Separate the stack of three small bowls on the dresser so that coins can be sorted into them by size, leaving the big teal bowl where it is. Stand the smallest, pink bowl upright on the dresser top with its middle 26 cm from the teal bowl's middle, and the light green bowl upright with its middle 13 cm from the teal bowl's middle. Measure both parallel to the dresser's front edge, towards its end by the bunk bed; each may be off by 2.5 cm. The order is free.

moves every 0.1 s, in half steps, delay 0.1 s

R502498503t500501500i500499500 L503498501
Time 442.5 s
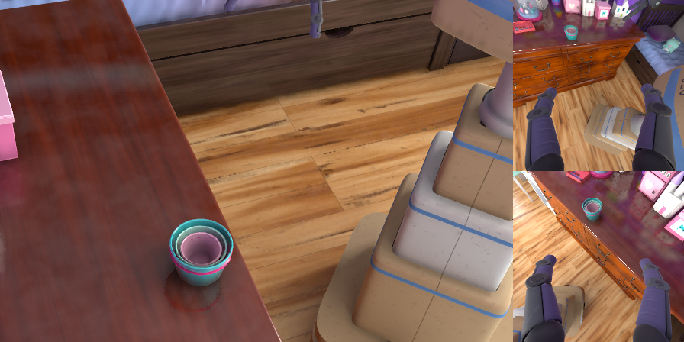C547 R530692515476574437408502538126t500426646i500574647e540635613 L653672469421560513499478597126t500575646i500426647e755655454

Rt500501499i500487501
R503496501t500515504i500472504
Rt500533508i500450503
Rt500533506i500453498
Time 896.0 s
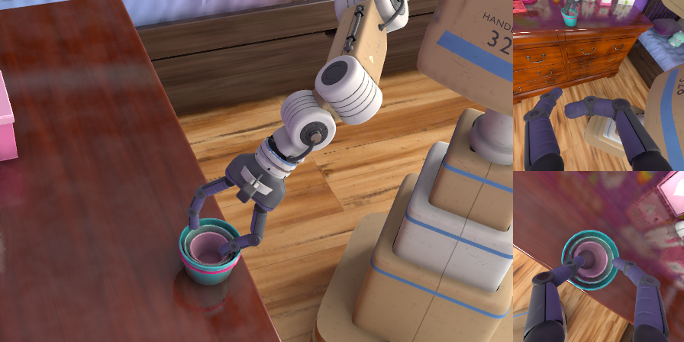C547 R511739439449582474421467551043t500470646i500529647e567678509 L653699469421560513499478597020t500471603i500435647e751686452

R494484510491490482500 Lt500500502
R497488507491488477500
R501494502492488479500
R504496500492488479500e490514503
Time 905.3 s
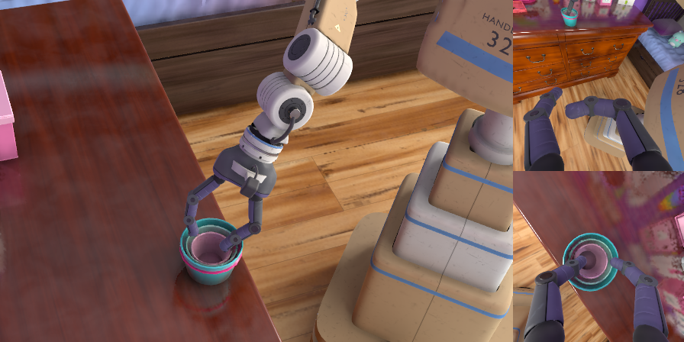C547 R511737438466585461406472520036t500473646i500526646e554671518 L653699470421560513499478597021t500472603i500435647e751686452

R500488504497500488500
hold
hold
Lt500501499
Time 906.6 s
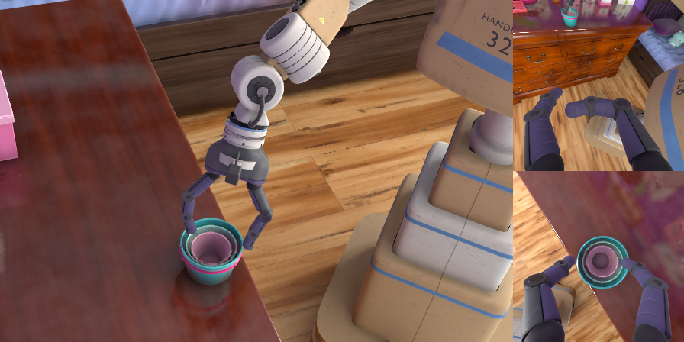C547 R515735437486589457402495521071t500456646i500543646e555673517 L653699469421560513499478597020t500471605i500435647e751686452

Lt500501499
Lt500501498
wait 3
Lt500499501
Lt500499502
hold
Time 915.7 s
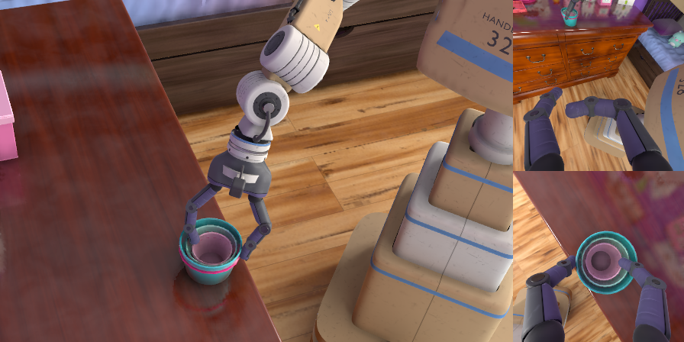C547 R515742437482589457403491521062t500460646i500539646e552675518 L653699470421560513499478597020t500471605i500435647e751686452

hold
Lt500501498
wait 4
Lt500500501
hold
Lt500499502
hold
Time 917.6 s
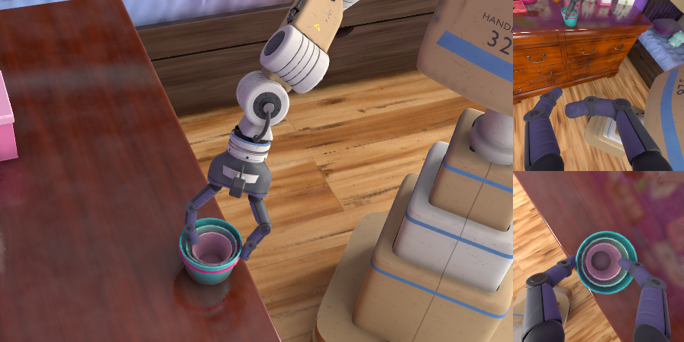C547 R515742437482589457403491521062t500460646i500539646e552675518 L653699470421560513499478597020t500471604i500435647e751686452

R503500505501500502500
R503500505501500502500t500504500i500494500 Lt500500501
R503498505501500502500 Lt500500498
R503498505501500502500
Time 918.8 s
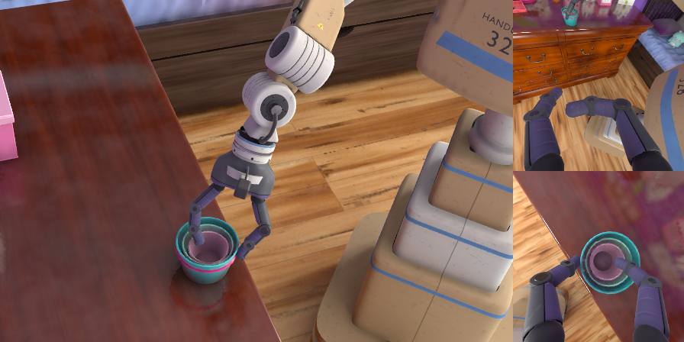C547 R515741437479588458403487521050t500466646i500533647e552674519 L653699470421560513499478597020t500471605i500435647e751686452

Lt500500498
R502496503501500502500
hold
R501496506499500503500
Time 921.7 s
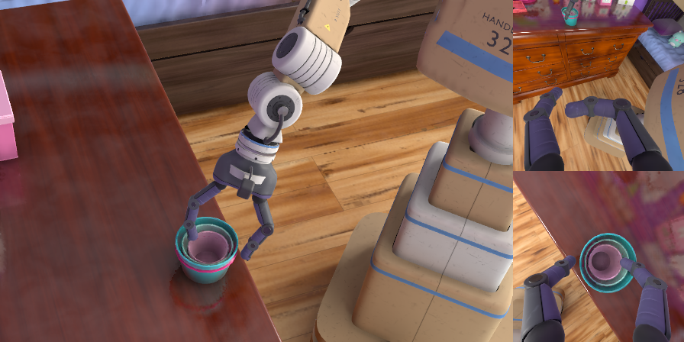C547 R515740437475588459404483521068t500457646i500542647e553674518 L653699470421560513499478597020t500471605i500435647e751686452

R492496507496500486500
Lt500500498
hold
hold
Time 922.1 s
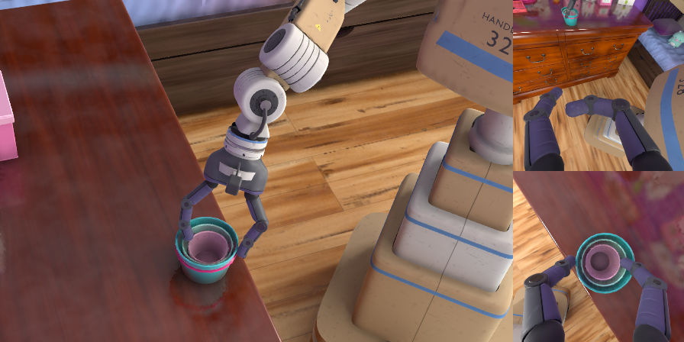C547 R513740437481589458403490521068t500457646i500542647e554675517 L653699469421560513499478597020t500471604i500435647e751686452

hold
R501498506498500497500
R500500504499500494500 Lt500500501
R500502504499500494500 Lt500500502
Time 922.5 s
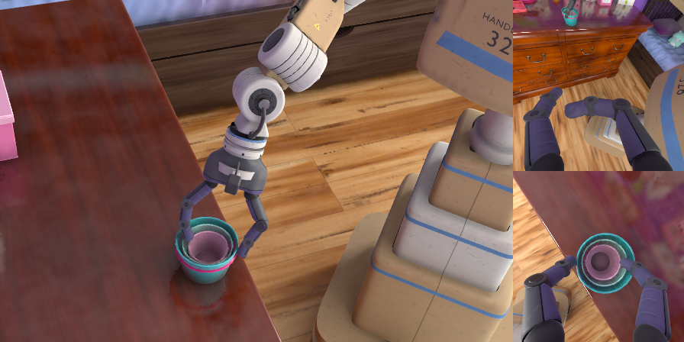C547 R513740437483589457403492521068t500457646i500542647e554676516 L653699470421560513499478597020t500471604i500435647e751686452

R503504505499500498500
hold
hold
Lt500500499
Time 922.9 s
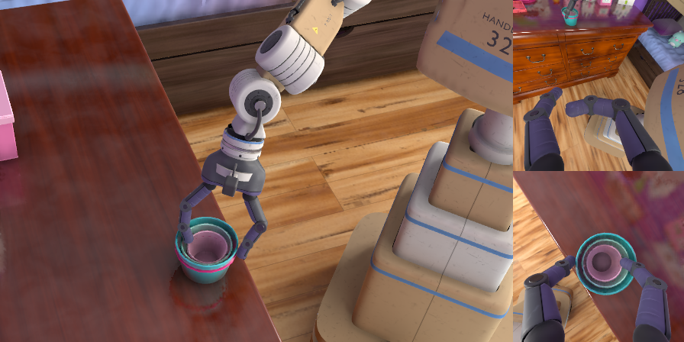C547 R513741437484589457403493521068t500457646i500541647e554677516 L653699470421560513499478597020t500471605i500435647e751686452

Lt500500498
hold
hold
R503500505i500501500 Lt500500501
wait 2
Lt500500501
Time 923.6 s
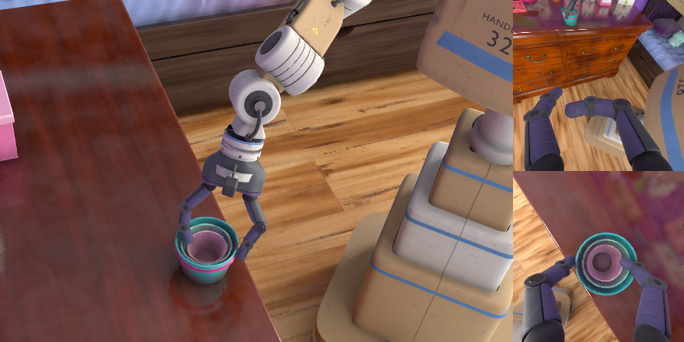C547 R513741437484589457403493521068t500457646i500542647e554677516 L653699470421560513499478597020t500471605i500435647e751686452

hold
Lt500500499
Ri500502500
R501500506
hold
Lt500500501
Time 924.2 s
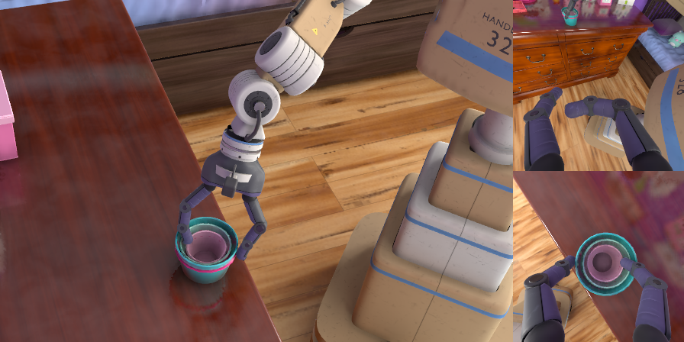C547 R513742437484589457403493521068t500457646i500542647e554677516 L653699470421560513499478597020t500471604i500435647e751686452

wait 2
R504500507
hold
Lt500500499
Lt500501498
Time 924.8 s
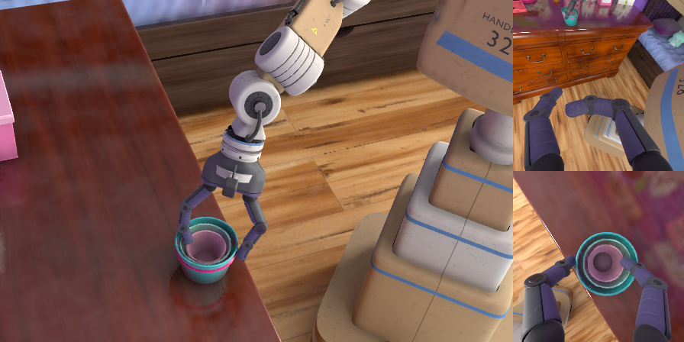C547 R513742437484589457403493521069t500457646i500542647e554677517 L653699470421560513499478597020t500472603i500435647e751686452

hold
hold
Lt500500501
hold
Lt500499502
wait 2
Ri500501500 Lt500500498
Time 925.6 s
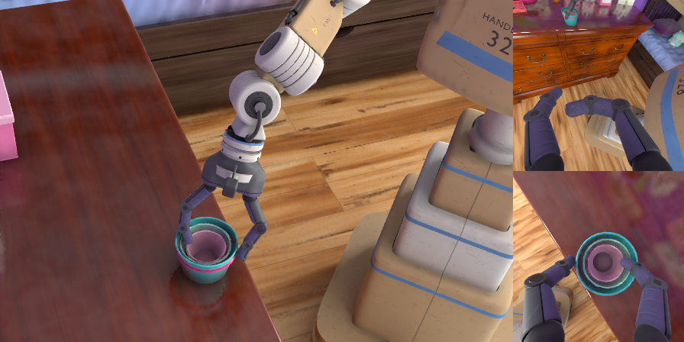C547 R513742437484589457403493521069t500457646i500542647e554677517 L653699470421560513499478597020t500471604i500435647e751686452

Lt500501497
R502500508 Lt500501498
hold
R502500508
Lt500500501
R503500505
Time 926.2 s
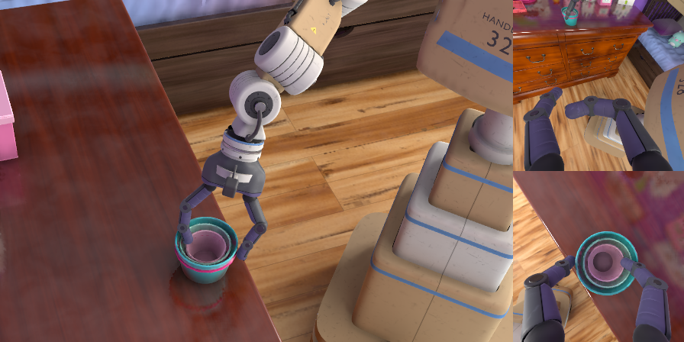C547 R513742437484589457403493521069t500457646i500542646e553677517 L653699470421560513499478597021t500472603i500435647e751686452

Lt500499502
hold
Rt500505500
Rt500504500i500494500
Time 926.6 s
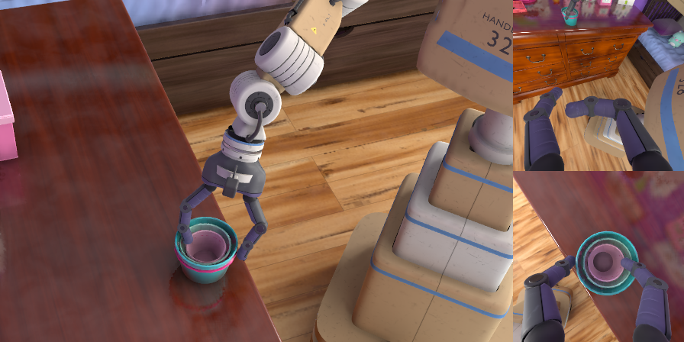C547 R513742437484589457403493521069t500457646i500543646e553677517 L653699470421560513499478597020t500471605i500435647e751686452

Lt500501498
hold
hold
hold
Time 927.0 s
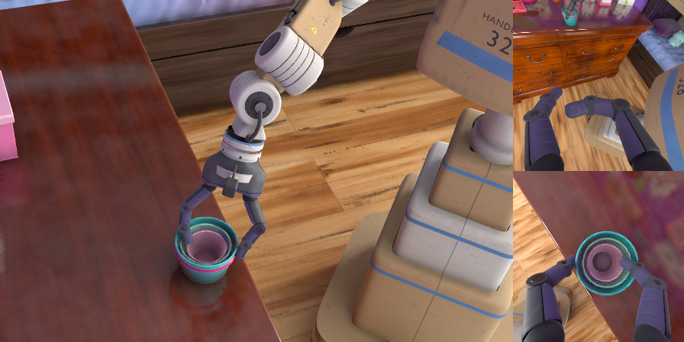C547 R513742437484589457403492522064t500460646i500541646e553677517 L653699470421560513499478597020t500472603i500435647e751686452

hold
Lt500500501
hold
Lt500499502
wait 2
Lt500500498
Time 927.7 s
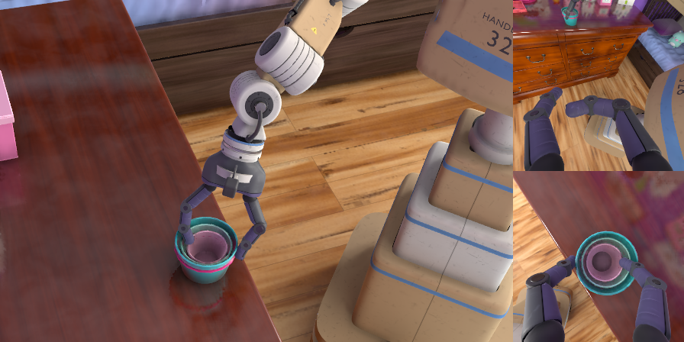C547 R513742437484589457403492522064t500460646i500540646e553677517 L653699470421560513499478597020t500471604i500435647e751686452

hold
Lt500501498
hold
Lt500500501
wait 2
Lt500500502
hold
Lt500500501
Lt500500498
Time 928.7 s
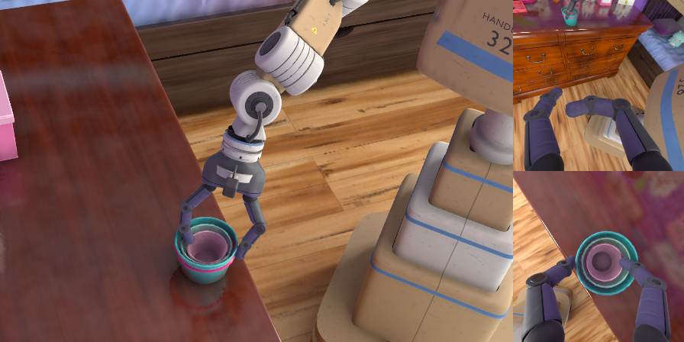C547 R513742437484589457403492522064t500460646i500540646e553677517 L653699470421560513499478597020t500471604i500435647e751686452

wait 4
Lt500500501
Lt500500502
hold
hold
hold
Lt500500498
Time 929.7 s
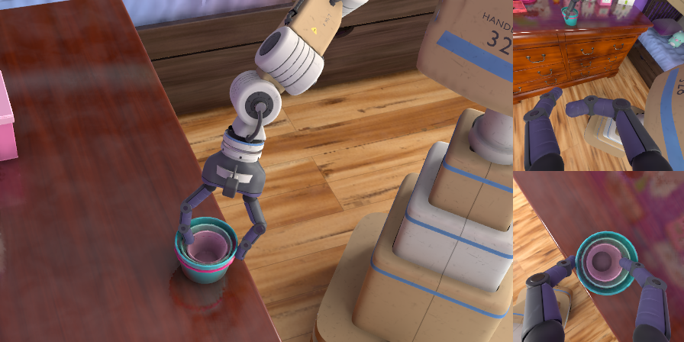C547 R513742437484589457403492522064t500460646i500540646e553677517 L653699470421560513499478597020t500471604i500435647e751686452

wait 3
Lt500500501
hold
Lt500500502
hold
hold
Lt500500498
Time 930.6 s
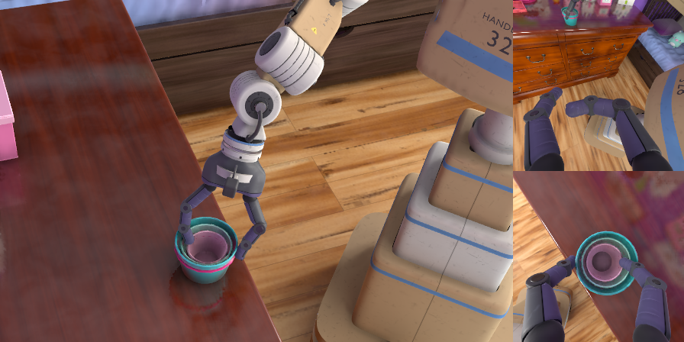C547 R513742437484589457403492522064t500460646i500540646e553677517 L653699470421560513499478597020t500471604i500435647e751686452

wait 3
Lt500500501
hold
Lt500500502
Lt500500501
hold
Lt500500498
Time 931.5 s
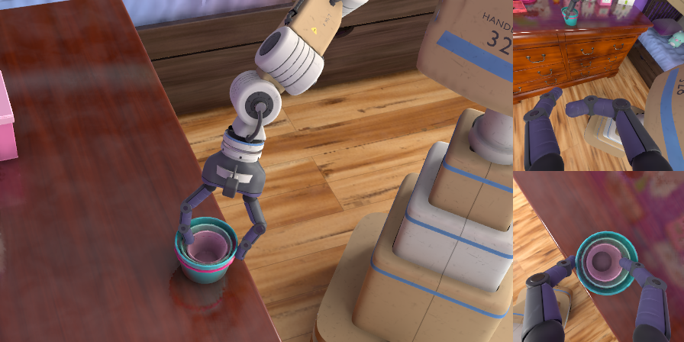C547 R513742437484589457403492522064t500460646i500540646e553677517 L653699470421560513499478597020t500471603i500435647e751686452

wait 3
Lt500500501
hold
Lt500500502
hold
hold
R504500507500500500500
Lt500500498
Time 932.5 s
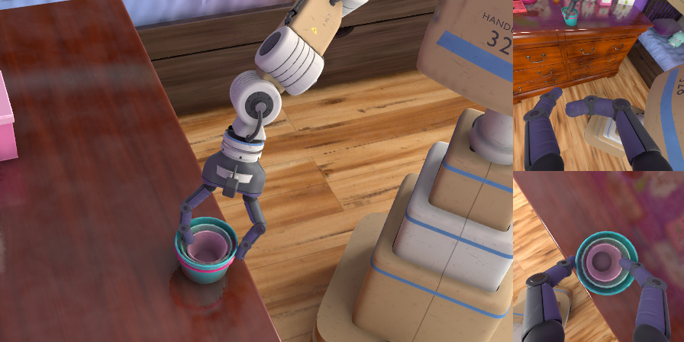C547 R513742437483589457403492522064t500460646i500540646e553676517 L653699470421560513499478597020t500471605i500435647e751686452

R503500505500500500500 Lt500500497
R503498505
R503498505501500502500
Lt500500501
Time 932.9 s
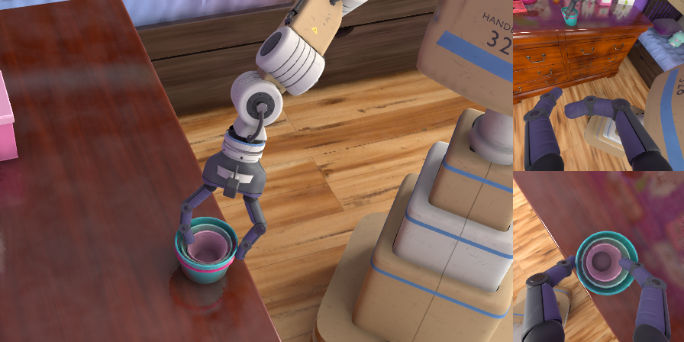C547 R513742437483589457403491522063t500460646i500540647e553676517 L653699470421560513499478597020t500471603i500435647e751686452

R503498505499500503500
Lt500500502
Lt500500502
Rt500504500i500495500
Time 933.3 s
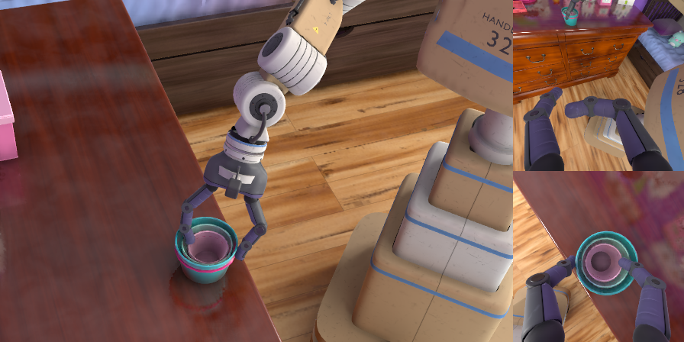C547 R513742437481589458403490522062t500460646i500539647e553676517 L653699470421560513499478597020t500471604i500435647e751686452

R503496505501500502500
Ri500494500
R503498505499500503500t500504499i500494499 Lt500500498
hold
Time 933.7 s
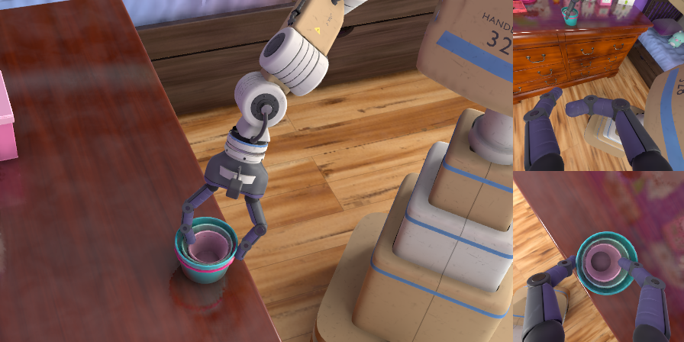C547 R513742437480589458403489521060t500461646i500538647e553676517 L653699469421560513499478597020t500471605i500435647e751686452

hold
Rt500504500
hold
Lt500500501
Lt500500502
hold
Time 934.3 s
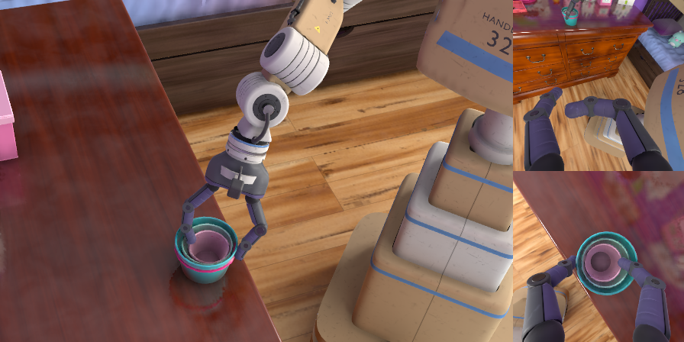C547 R513742437480588458403488521060t500462646i500538646e553675518 L653699470421560513499478597020t500471605i500435647e751686452

hold
hold
Lt500500499
Lt500500498
hold
hold
Lt500500501
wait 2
Lt500500501
hold
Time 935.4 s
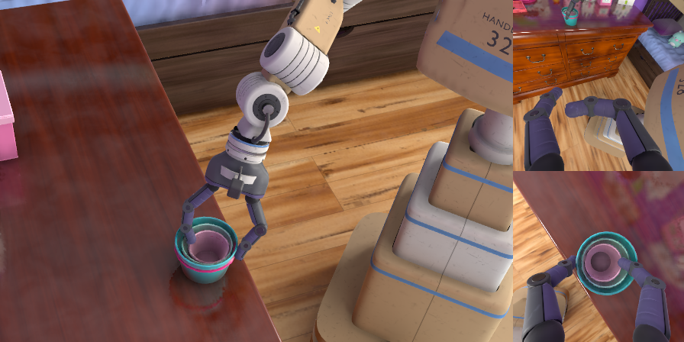C547 R513742437480588458403488521060t500462646i500538646e553675518 L653699470421560513499478597020t500471605i500435647e751686452

Lt500500499
hold
hold
hold
Lt500500501
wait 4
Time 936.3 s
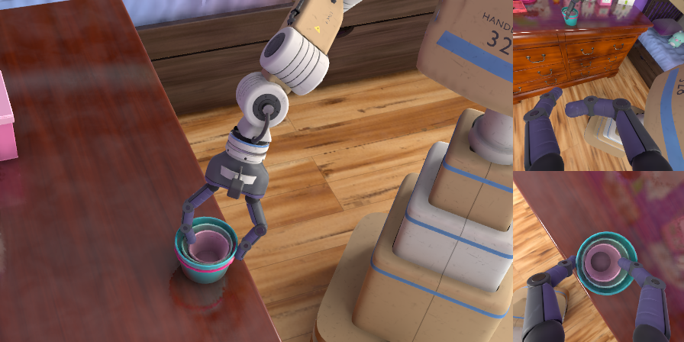C547 R513742437480588458403488521060t500462646i500538646e553675518 L653699470421560513499478597020t500471605i500435647e751686452

Lt500500499
Lt500501498
hold
hold
Lt500500501
hold
Lt500499502
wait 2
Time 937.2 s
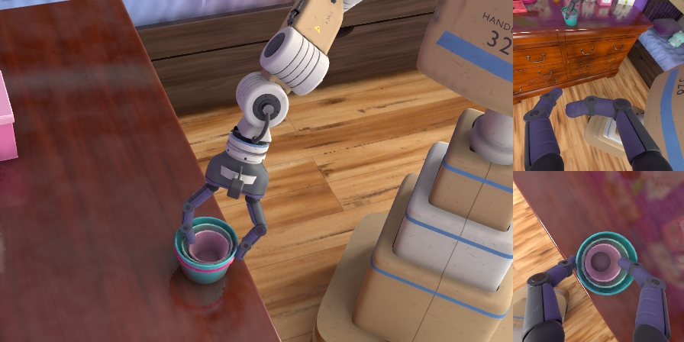C547 R513742437480588458403488521060t500462646i500538646e553675518 L653699470421560513499478597020t500471605i500435647e751686452

Lt500500498
Lt500501497
Lt500501498
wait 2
R503498505500500500500 Lt500500501
hold
R503496505501500502500 Lt500499502
hold
